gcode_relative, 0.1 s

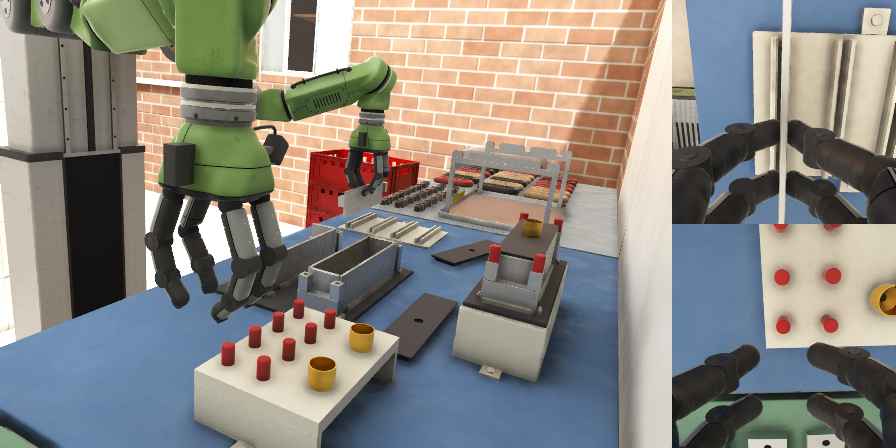R 626 -375 137, 0 -1 -100, 100 2 0, 28, tips 18 -22 146, 18 22 147, -18 22 147, -18 -23 147. L 413 369 90, 1 0 -100, 100 2 1, 0, tips 19 6 146, 18 -7 146, -18 -7 146, -18 6 146. Base. Camera 912 -691 325, -46 85 -27, 87 49 8

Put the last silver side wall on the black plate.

T2 G91 G1 X9.1 Y-20.0 Z6.7
